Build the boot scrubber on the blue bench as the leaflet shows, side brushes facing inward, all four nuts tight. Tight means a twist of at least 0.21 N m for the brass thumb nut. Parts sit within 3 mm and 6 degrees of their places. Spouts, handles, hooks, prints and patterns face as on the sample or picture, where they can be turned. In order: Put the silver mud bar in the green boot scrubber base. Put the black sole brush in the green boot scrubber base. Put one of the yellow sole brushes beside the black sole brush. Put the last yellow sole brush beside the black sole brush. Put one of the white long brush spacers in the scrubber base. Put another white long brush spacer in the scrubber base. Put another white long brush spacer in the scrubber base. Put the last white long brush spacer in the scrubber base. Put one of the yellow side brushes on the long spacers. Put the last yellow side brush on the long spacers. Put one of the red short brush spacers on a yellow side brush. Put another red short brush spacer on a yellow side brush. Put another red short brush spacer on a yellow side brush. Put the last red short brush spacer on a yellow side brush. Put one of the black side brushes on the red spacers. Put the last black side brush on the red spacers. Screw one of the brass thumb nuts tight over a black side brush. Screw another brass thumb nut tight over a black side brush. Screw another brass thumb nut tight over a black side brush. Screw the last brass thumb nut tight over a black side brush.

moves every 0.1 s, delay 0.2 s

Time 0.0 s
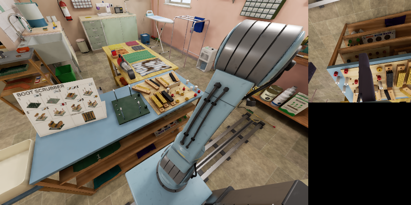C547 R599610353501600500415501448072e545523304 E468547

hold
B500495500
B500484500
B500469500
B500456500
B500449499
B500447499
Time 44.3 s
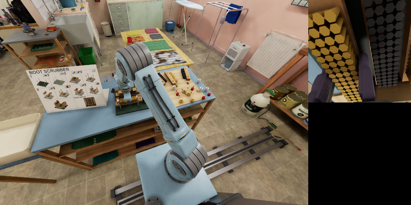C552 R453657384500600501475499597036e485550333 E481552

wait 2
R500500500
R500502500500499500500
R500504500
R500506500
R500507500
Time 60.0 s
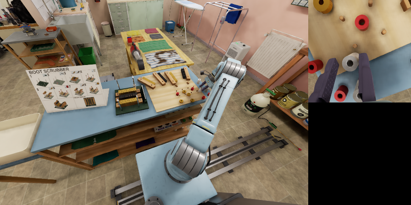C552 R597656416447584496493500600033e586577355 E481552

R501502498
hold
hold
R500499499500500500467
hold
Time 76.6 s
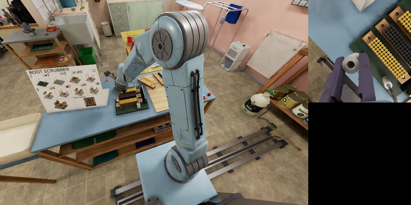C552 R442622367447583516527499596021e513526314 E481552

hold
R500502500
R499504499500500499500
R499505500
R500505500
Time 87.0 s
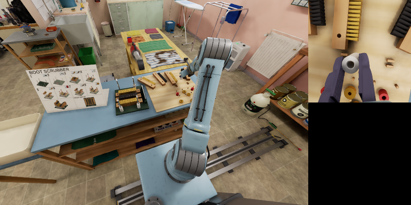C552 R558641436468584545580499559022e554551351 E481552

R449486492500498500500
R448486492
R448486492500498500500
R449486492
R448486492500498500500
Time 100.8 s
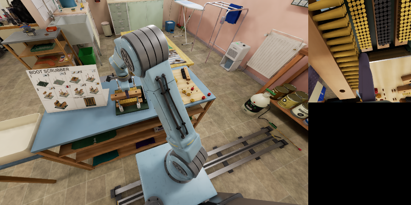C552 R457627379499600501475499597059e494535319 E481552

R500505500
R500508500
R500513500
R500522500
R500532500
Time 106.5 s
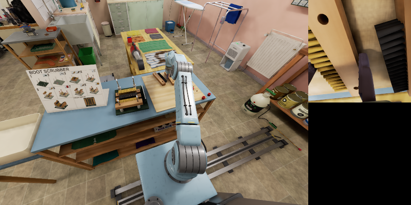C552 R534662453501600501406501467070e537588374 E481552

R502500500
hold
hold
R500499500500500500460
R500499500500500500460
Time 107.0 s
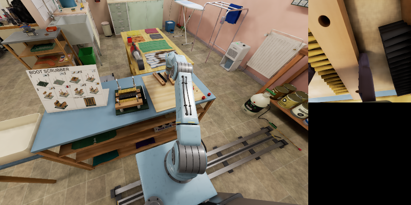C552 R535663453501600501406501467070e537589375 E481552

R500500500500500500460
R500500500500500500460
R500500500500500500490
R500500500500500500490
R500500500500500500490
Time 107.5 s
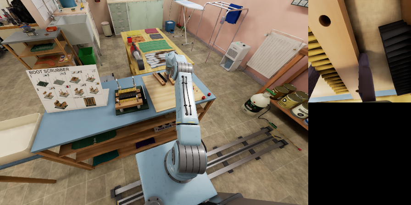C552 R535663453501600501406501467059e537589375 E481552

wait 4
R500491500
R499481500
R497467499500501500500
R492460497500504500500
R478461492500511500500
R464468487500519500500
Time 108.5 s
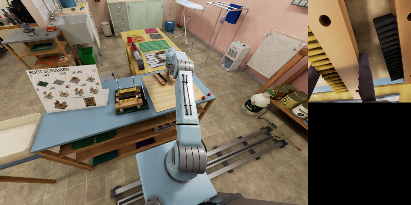C552 R534653453501600501405501468059e537585373 E481552

R455475485500523500500e477474487
R452478483500525500500
R452481483499525500500
R451481483499525500500
R451482483500526500500
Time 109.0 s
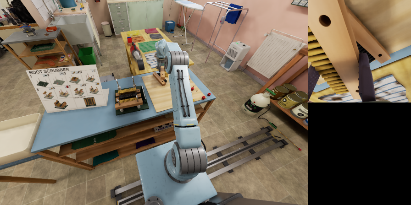C552 R512637445500600502400500507059e526570366 E481552

R452482483500525500500
R453481483500525500500
R452481483500526500500
R452481483500525500500
R451482483499525500500
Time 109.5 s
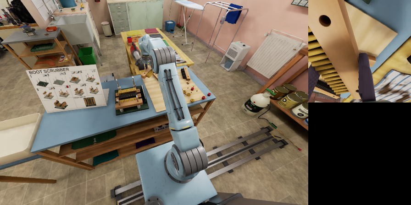C552 R485627436500600502415500553059e509563359 E481552

R451482483499526500500
R452482483500526500500
R452483483500525500500
R453487484500524500500
R463506487500519500500
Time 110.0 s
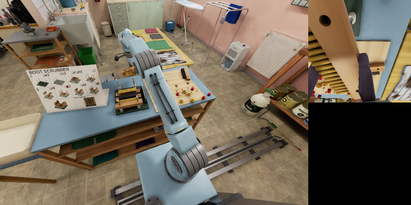C552 R458617427501600501451499587059e493564352 E481552

R476526491500513500500
R489530496500507500500
R497523499
R500511500
hold
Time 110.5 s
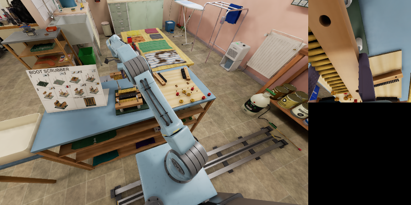C552 R444625422501600501476499597059e483569349 E481552

hold
hold
R501501500
R501503500
R500504500
R500505500
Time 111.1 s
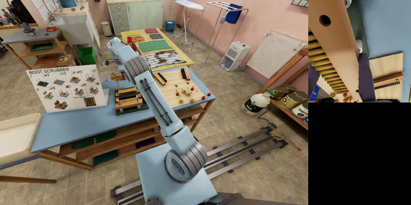C552 R444627422501600501475499597059e482570350 E481552

R500508500
R500513500
R500524500
R500532500500500501500
R500538500
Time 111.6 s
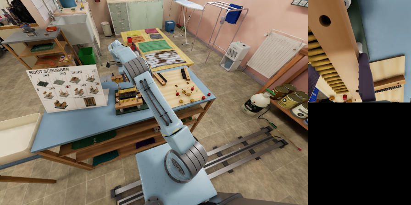C552 R444632422501600501475499597059e482570350 E481552

R501535500e500511507
R500526500e500509506
R500516500
R500506500
hold
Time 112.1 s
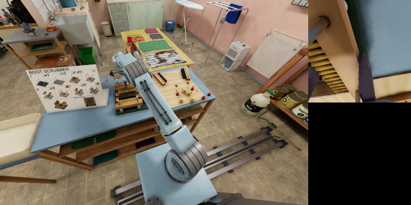C552 R444649422500600501475499597059e481575352 E481552

hold
R500500500500500500510
R500500500500500500507
hold
hold
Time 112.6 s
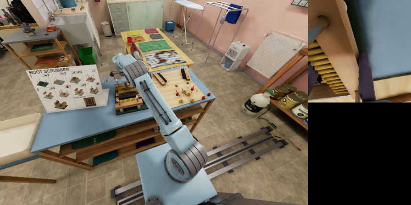C552 R444650422500600501475499597062e481576353 E481552

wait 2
R500488501
R500474502500500500467
R500460501
R501454500
R510454499500501500500
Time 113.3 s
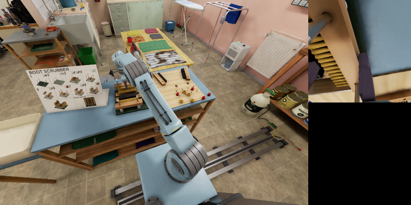C552 R444645422500600501475499597063e481574352 E481552

R521458497
R535476495500502500500
R545496494500502500500
R549507494499502500500
R549511493499503500500
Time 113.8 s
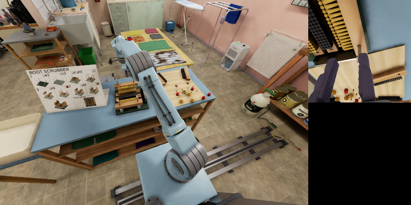C552 R453624421500600502477498597033e488561348 E481552

R549513493500503499500
R549512493500502499500
R550512493500502500500
R549513493500503500500
R548513493500503500500
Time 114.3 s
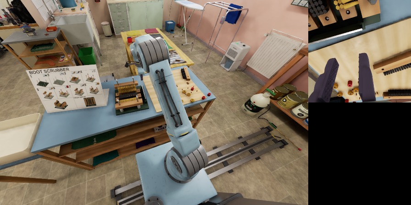C552 R480629417500600501481499598033e501549343 E481552

R550513493500502500500
R551513493500502500500e526494502
R549513493499503500500e525496502
R548512493e523497503
R549512493500502499500e523498503
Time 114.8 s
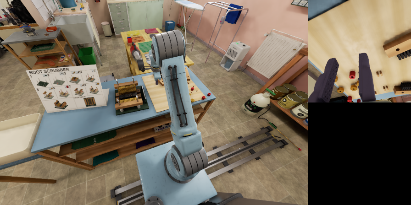C552 R507637413500600501486499599033e513544343 E481552

R549513494500503499500
R550514494500503500500
R548515494500502500500
R545516493500502500500
R530518495500502500500
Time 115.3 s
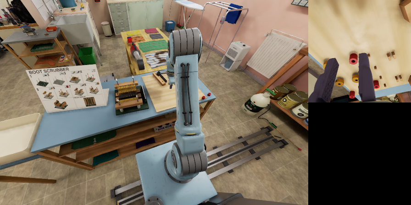C552 R534644409500600501491499600033e526543345 E481552

R518518497
R507511499
R502504500
hold
hold
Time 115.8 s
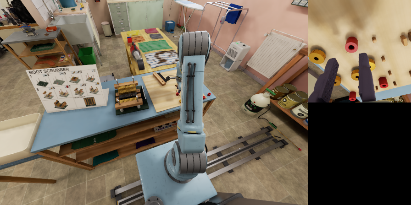C552 R549652407500600501493499600033e534546348 E481552

R500508500
R500516500
R500519500
R500518500
R500515500
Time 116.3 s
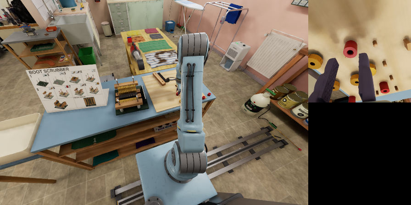C552 R549657407501600501493499600033e534548350 E481552

R500511499
R500505498
R500501497
R500500498
hold
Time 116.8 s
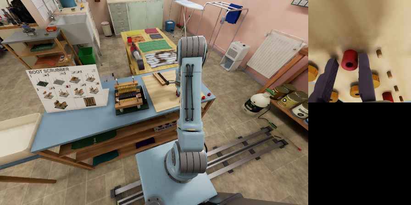C552 R549663406501600501493499600033e535551354 E481552

hold
R500500500500500500467
hold
hold
hold
hold
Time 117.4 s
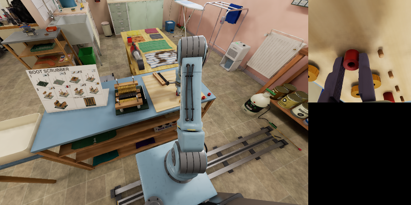C552 R549663406501600501493499600022e535551353 E481552

hold
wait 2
R500491500
R498482499
R486476494500499500500
R474477489500498500500
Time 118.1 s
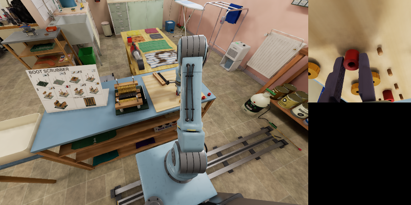C552 R549660406501600501493499600021e535550353 E481552

R463477484500498500500
R458479482499497500500
R455480481499497500500
R455480481500497500500
R455480481500497500500
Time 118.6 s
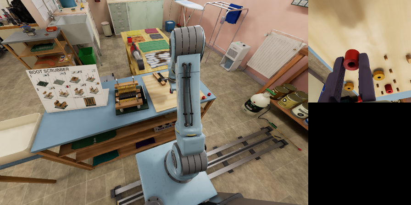C552 R531648399500600501489499599021e526540342 E481552

R455480481500497500500
R455480481500497500500
R456480481500496500500e489489478
R455481482500496500500
R455480482500497501500
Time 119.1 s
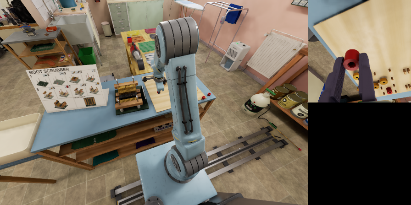C552 R506637388500600501483499599021e514533328 E481552

R454480481499497501500
R457481481499497500500
R456482481500497500500
R460486483500497500500
R475499490
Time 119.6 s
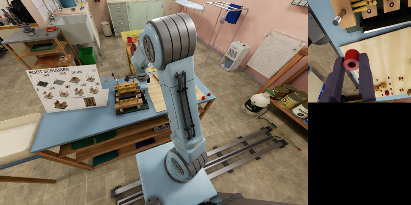C552 R481626378500600501477499597021e508528317 E481552

R489510496
R499511500
hold
hold
hold
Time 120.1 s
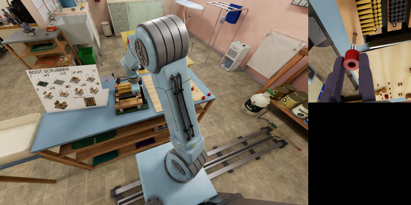C552 R472627374500600501475499597021e504529315 E481552

R500502500
R500504500
R499505500
R500505500
R500506499
R500509500
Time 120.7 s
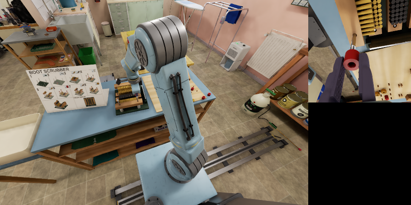C552 R472628374500600501475499597021e503529316 E481552

R500517500
R500524500
R500526500
R500526500
R500519500
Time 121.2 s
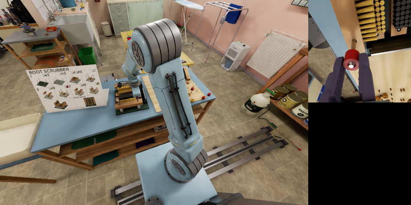C552 R472636374500600501475499597021e501532319 E481552

R500512500
hold
hold
hold
R500501500500500500510
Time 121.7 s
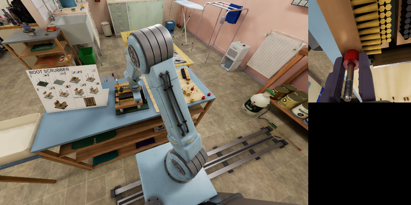C552 R472644374500600501475499597021e498535323 E481552

R500501500500500500508
hold
hold
hold
hold
